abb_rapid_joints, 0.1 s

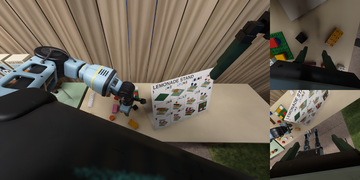R joints 128 33 -63 112 -58 116 -89, 337 -142 1252, 0 0 -100, 0 -100 0, 110. L joints 103 37 -113 119 -109 69 -3, 371 150 835, 1 0 -100, -100 -2 -1, 50. Torso joints 465. Base. Head 20 52. Camera 147 26 1375, 58 21 -79, 34 -94 0
T_ROB_R: MoveAbsJ [128.3,33.3,-63.4,112.4,-57.9,115.8,-89.3], vmax, fine, tool0;
T_ROB_R: g_MoveTo 110.0;
T_ROB_L: MoveAbsJ [103.1,37.1,-113.4,118.7,-108.5,69.1,-3.0], vmax, fine, tool0;
T_ROB_L: g_MoveTo 49.9;
Set_torso [464.5];
Set_base [0.0,0.0,0.0];
Set_head [20.1,51.9];

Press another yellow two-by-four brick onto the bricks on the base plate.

T_ROB_R: MoveAbsJ [128.3,33.3,-63.5,112.4,-57.9,115.8,-89.4], vmax, fine, tool0;
T_ROB_L: MoveAbsJ [101.8,33.2,-114.0,122.7,-111.0,70.3,-2.8], vmax, fine, tool0;
Set_base [0.1,0.1,0.0];
